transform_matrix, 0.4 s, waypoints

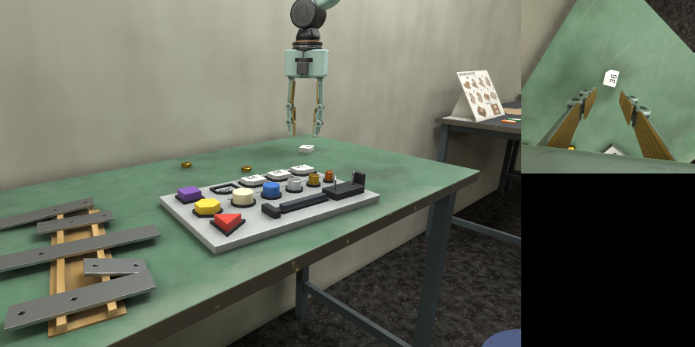R 372 -753 931, 2 1 -100, -55 83 0, 60. Base. Camera 1178 78 1153, -58 -76 -31, -80 61 0
matrix: -0.834 -0.552 0.016 0.372 -0.552 0.834 0.009 -0.753 -0.018 -0.001 -1.000 0.931; gripper: 0.060
base: 0.000 0.000 0.000

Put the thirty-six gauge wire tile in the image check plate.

matrix: -0.879 -0.476 0.002 0.339 -0.476 0.879 -0.001 -0.771 -0.001 -0.001 -1.000 0.918
